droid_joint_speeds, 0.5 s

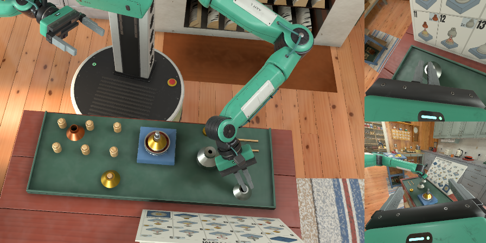R joints 78 45 -75 144 26 -32 -132, 408 39 317, 35 93 -7, 91 -32 25, 110. L joints 58 72 -68 103 -148 80 59, 613 582 62, 43 58 -69, 47 -80 -37, 10. Torso joints 564. Base. Camera 1094 403 1233, -48 -5 -88, -22 97 7

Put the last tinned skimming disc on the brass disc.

[-0.01, 0.00, 0.00, 0.00, -0.01, 0.00, 0.00, 0.00, -0.03, 0.01, -0.06, -0.02, -0.04, -0.08, 0.06, 0.90, 0.002, 0.000, 0.000, 0.000]
